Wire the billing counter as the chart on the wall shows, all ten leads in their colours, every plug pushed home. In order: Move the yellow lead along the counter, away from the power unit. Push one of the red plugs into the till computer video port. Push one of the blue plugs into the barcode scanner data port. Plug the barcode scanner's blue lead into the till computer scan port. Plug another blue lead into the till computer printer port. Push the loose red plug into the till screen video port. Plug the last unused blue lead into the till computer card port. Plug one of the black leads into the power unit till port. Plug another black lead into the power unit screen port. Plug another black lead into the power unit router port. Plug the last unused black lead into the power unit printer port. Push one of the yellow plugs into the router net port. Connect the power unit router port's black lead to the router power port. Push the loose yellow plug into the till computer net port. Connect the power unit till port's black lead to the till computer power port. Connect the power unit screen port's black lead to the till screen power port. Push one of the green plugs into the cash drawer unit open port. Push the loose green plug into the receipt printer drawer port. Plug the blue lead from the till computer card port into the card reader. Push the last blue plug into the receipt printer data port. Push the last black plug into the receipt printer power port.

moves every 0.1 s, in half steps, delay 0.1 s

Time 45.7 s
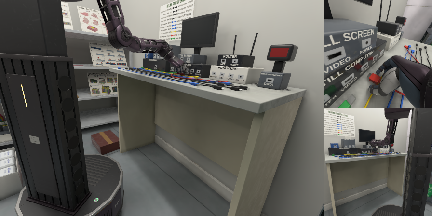C518 R531519491533585541577500437021t513516604i513563605m505536562r491534554l481534549e450480440

R480480481l501500501
R483488483
R489494492
Rl500499501
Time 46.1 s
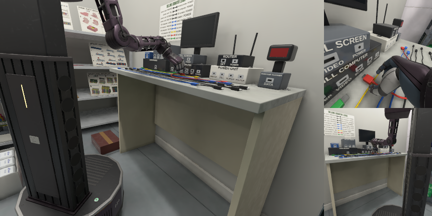C518 R528515487533585541577500437021t513516604i513563605m505536562r491534556l482533549e448481434

hold
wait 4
R501500502500506500500
R503504507500512500500
R509508514499522498500
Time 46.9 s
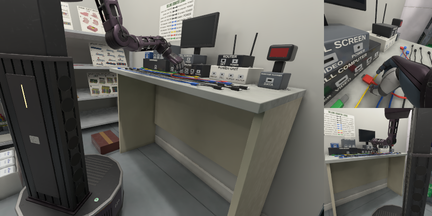C518 R528515488535585540575500434021t513516604i513563605m505536562r491534556l482533550e448481436

R513512518499528498500
R512516516500528500500
R508520512500522500500
R503518505
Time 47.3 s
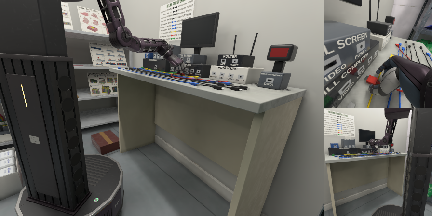C518 R531518490541585534564500423021t513516604i513563605m505536562r491534556l482533550e449480444

R500514500
hold
hold
hold
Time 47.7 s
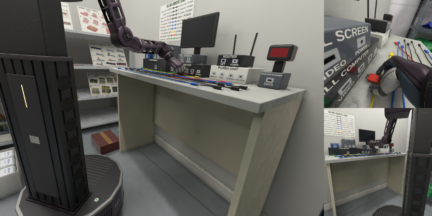C518 R531520491542585533562500421021t513516604i513563605m505536562r491534556l482533550e450479447

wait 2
Rt500504500i500496500
hold
Ri500496500
Rt500503500i500496500
Rt500503500i500496500
Ri500496500
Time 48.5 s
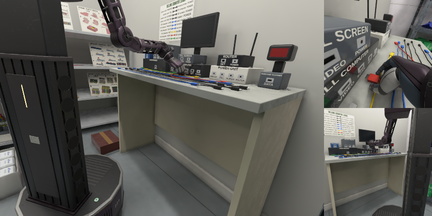C518 R531520491542585533562500421015t513520604i513558605m505536562r491534556l482533550e450479447

Rt500503500i500495500
Rt500503500i500495500
Rt499503500i500495500
Rt500502500i500497499
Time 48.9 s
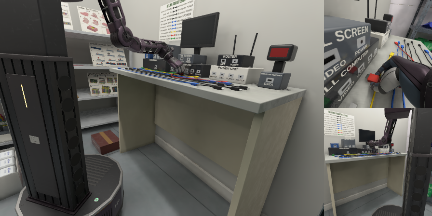C518 R531520491542585533562500421010t513522604i513554606m505536562r491534556l482533550e450479447

Rt500509498i501490497m500500499r500500498l500501498
Rt501516495i502485494m500500497l501500498
R498496501t502518494i503484494r500500497
R496488500t502519494i503483494m500500497l501500498
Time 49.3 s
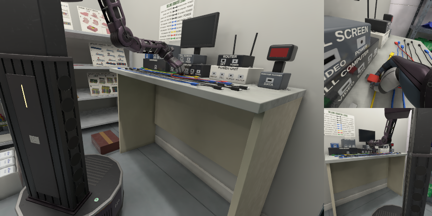C518 R531520491542585533562500421008t513523604i513552605m505536561r492534554l482533549e450479447

R490472502m500500497r500500498
R481454507503500496500r500500498l501500498
R469436519505502491500m500500497r500500498l500500498
R458424533509502487500e454506524
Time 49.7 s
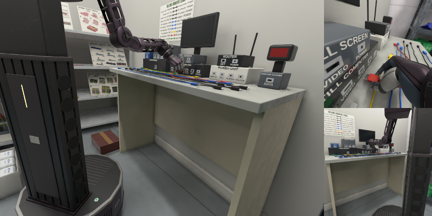C518 R530516491543584533562500421008t513524604i513552605m505537557r492534552l483533547e448480447

R453420542510502484500m500500498r500500498l500500498e432502547
R450420543512502483500m500500498r500500498e433498547
R458444533509502487500e461498520
R473484517507502490500e487502495
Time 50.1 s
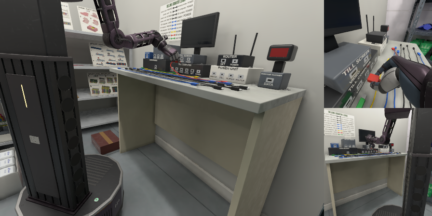C518 R522501498550578538561500420008t513524604i513552605m505537555r492534550l482533545e437480453

R491532500m500501499r500501498l500501499
R503568488500500500500
R512578488499500503500
R519564498
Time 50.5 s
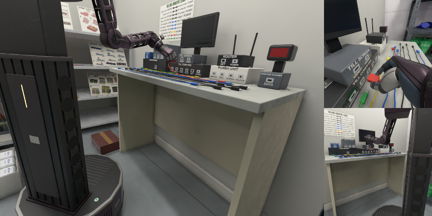C518 R519504499554575540560499420008t513524604i513552605m505537553r492534548l482534544e435481451

R521542508
R518522511
R511510508498502501500
R504502505
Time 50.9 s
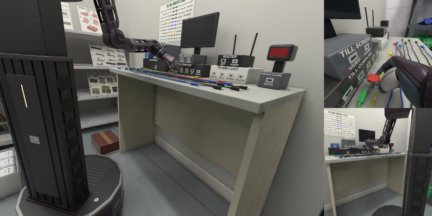C518 R523514500553575539560500420008t513524604i513552605m505538553r492534548l482534543e439480452

R501500502500500500500
hold
hold
R497498499
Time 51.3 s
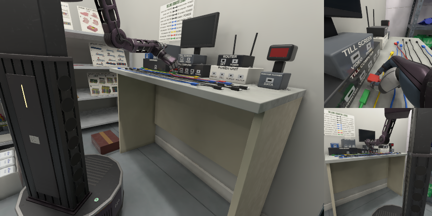C518 R524514501553575539560500420008t513524604i513552605m505538553r492534548l482534543e440480453

hold
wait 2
R503498501496504502500
R506498504495508503500
R510498507
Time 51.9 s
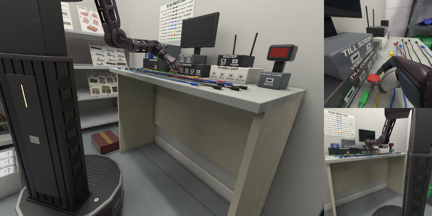C518 R524514501553576537558499419008t513524604i513552605m505538553r492534548l482534543e440479454

R511498508498504501500
R508498507
R508498507500504500500
R505500506500506500500
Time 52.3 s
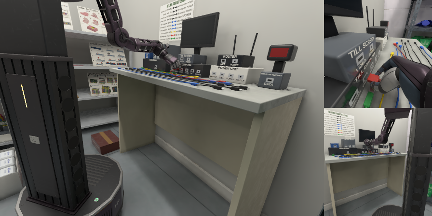C518 R526514502554577535556498417008t513524604i513552605m505538553r492534548l482534543e443478457

R504498509500508500500
R503498507500506500500
R505498506500504500500
R504500505
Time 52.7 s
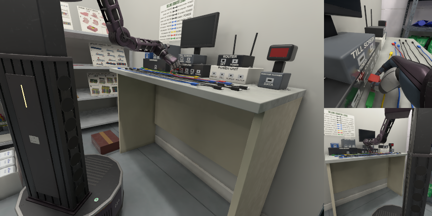C518 R527514503555577532552498415008t511524604i513552605m505538553r492534548l482534543e444476460

hold
Rt505517494r500501499l500501499
hold
hold
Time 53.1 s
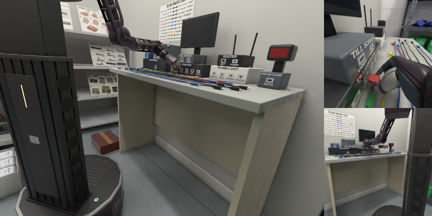C518 R527514503555578531552498414008t511524604i513552605m505538553r492535547l482534543e444476460

R500498500502494499500
R495498494502488499500
R491498491499488498500
R487500491
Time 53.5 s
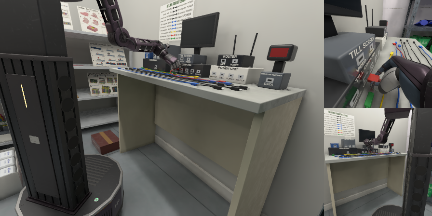C518 R526514502553577534555499417008t514524604i513552605m505538553r492535547l482535542e443477458

R486498493
R489498494
hold
hold
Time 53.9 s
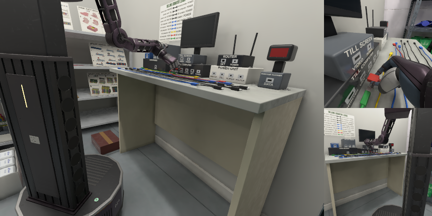C518 R524514501553577535557498418008t514524604i513552605m505538553r492535547l482535542e441479456

hold
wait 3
R503500501497496504500
R508502503495492504500
R509502505495494503500t501517495i503482493r499501500
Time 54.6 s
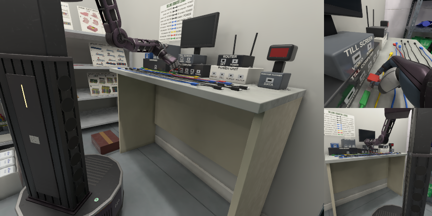C518 R525514501551579535559497419008t514524604i513552605m505538553r492535547l482535542e442479456

R506500504
R505498506500502500500
R506498508500504500500
R506500508500506500500
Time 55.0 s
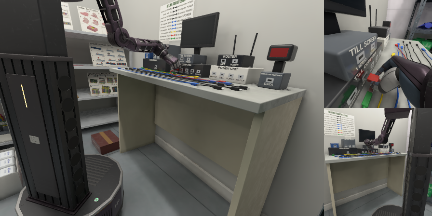C518 R527515502551579534559497419008t514524604i513552605m505538553r491536547l482535542e443478457

R505498506500508500500
R505498506
R505498506500504500500
hold
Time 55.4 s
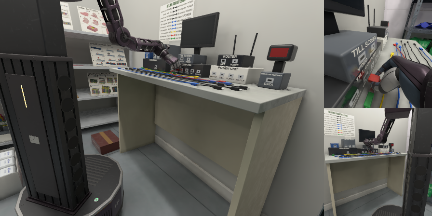C518 R527515502552579532556497417008t512524604i513552605m505538553r491536547l482535542e444477459

hold
hold
R500500500501494497500
R496500495501488497500
R489500492500488500500
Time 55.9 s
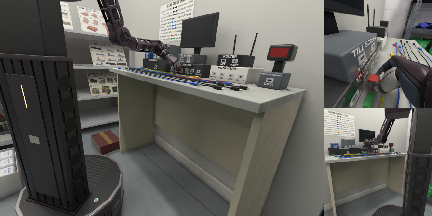C518 R527515502552579532556497417008t512524604i513552605m505538553r491536547l482535542e444477459

R487498491500494500500
R487498491
hold
R495500498
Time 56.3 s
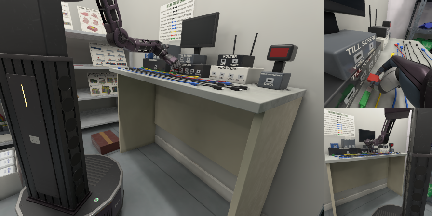C518 R525515501550579534560497420008t514524604i513552605m505538553r491536547l482535542e442479455

hold
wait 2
R497498499
hold
hold
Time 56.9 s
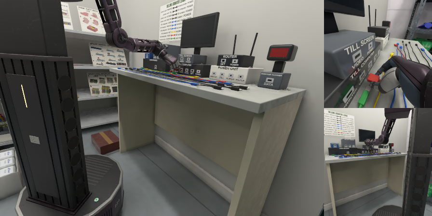C518 R525515500550579534560497420008t514524604i513552605m505538553r491536547l482535542e441479455

hold
R500494504
R502490508497502499500
R504490509
R504494509
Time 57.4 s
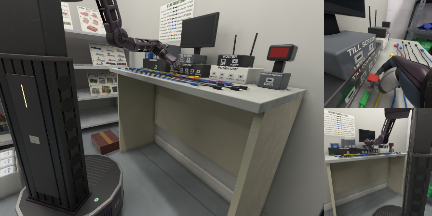C518 R525514501551579533559496420008t514524604i513552605m505538553r491536547l482535542e442478456

R506498508500502500500
R506498508500504500500
R505498506500508500500
R503498507499508498500
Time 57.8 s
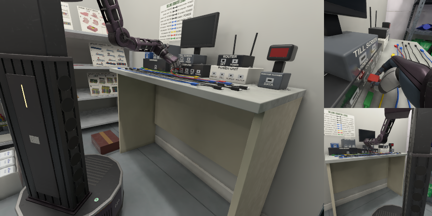C518 R527513503551580532558495418008t513524604i513552605m505538553r491536547l482535542e443477458

R503500505499506498500
R503500505500504500500
hold
hold
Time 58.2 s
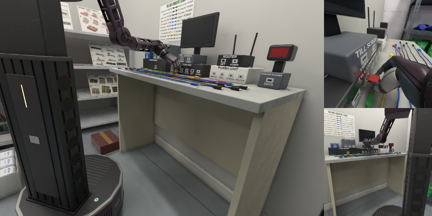C518 R527514503553580529554495416008t512524604i513552605m505538553r491536547l482535542e444476461

hold
R505498506500504500500t504522492i504478491
R506500508500508500500i504478490
R509500509501510497500t505523491i504477490
R512500512501508497500
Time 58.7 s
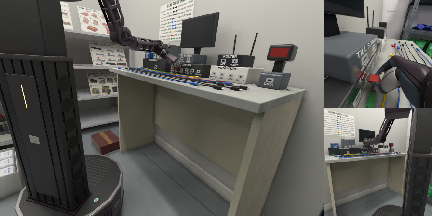C518 R527514503553580527551495414007t511525604i514552605m505538553r491536547l482535542e445475463

R515500513501508497500
R516500515
R515500513500502500500t509521493
R514500511t507520493
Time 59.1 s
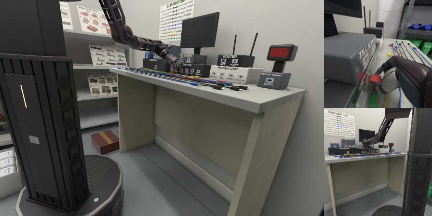C518 R528514504555580525547495412006t508527603i514553606m505538553r491536547l482535542e447474465

R514500511
hold
hold
hold
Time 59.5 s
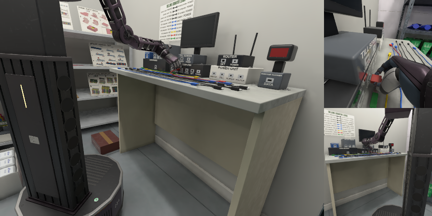C518 R528514504555580524547495412006t506527603i514553606m505538553r491536547l482535542e447473466

R508502507497500495500t509521492i503474488
R503504507493500490500t510522492i504473488
R502504510490498489500
R503502512490498493500
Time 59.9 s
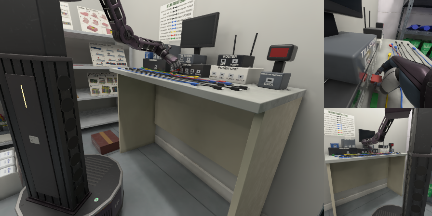C518 R528514504558579522546491412006t506527603i513554606m505538553r491536547l482535542e447473466

hold
R504496509
R506496508
R508494507502500499500
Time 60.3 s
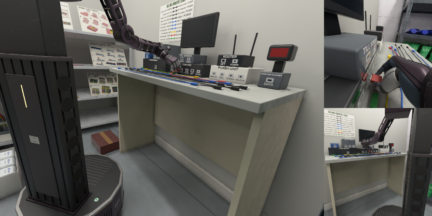C518 R528514504559579520546487412006t506528603i512554606m505538553r491536547l482535542e448473467

R511496506504500500500
R511500504
R511502504
R510504507499498498500
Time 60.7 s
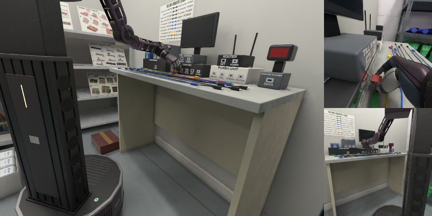C518 R528514504558579521546489412006t506528603i512554606m505538553r491536547l482535542e447473466

R509502509
hold
R509498509499500498500
hold
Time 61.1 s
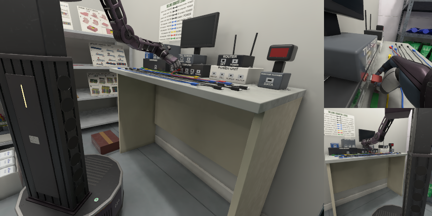C518 R528514504558579521546489412006t505528602i512554606m505538553r491536547l482535542e448473466

R509498509i505472487
R509498509
hold
hold
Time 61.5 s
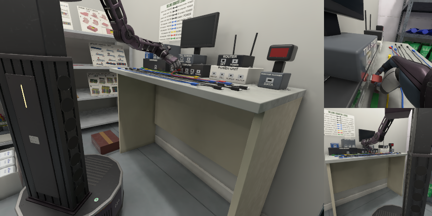C518 R528514504558579520546488412005t505528602i513554606m505538553r491536547l482535542e448472467

R506496508505498502500
R504494505511498504500
R504494505515498508500
R504494505515500508500
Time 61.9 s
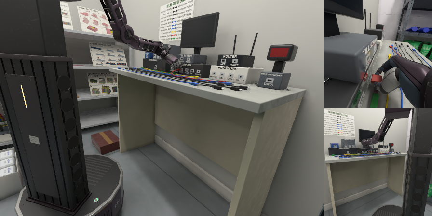C518 R528514504557579523546492412005t505528602i514554606m505538553r491536547l482535542e447473466

R505494506512500507500
R506496508
R507496510503498501500
R507498510
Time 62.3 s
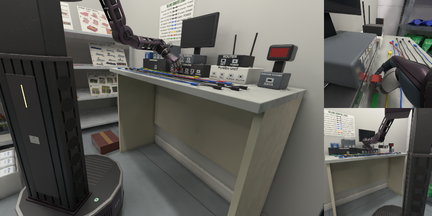C518 R528513504552580528546501411005t506528602i514554606m505538553r491536547l482535542e447473465

R507498510
hold
R507498510
hold
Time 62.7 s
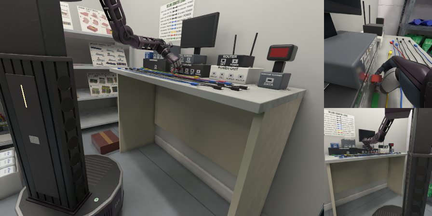C518 R529513504552581529546502411005t506528602i514554606m505538553r491536547l482535542e447473466

hold
R505500511t511521492
R503500512
R501500513
R502498514
